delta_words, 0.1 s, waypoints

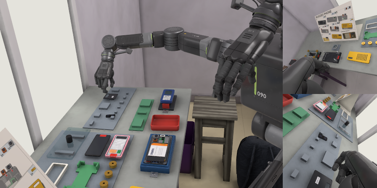R -194 613 1283, 0 100 -1, -28 -1 -96, 32, tips 16 14 109, 16 80 109, 6 43 74, -10 40 66, -21 39 60. L 199 317 645, 0 100 0, 84 0 55, 96, tips 15 12 123, 21 -106 124, 4 -106 125, -13 -107 122, -28 -104 102. Base. Camera 660, -3 45 89, 100 7 0

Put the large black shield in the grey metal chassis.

R left 1 down 13 away 2 ccw 3 open 1t500500501i500500501m500501500r500500500l500499500 L near 1 tipaway 0 B500500500
